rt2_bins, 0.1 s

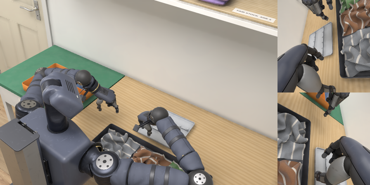R 411 -157 154, 17 -3 -98, 36 93 4, 22, tips 14 21 125, 15 72 126, 6 43 74, -10 40 66, -21 39 59. L 400 66 158, 15 5 -99, -49 87 -3, 47, tips 15 -5 125, 15 -91 126, 6 -43 75, -10 -40 66, -21 -39 60. Camera -437 -707 1183, 64 45 -62, 61 -79 5

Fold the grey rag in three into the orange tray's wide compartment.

0 128 133 122 126 119 138 198 128 128 128 128 128 128 128 128 128 128 128 128 128 128 128 129 126 123 131 120 120 173 128 126 128 128 131 128 128 128 128 128 128 128 128 128 128
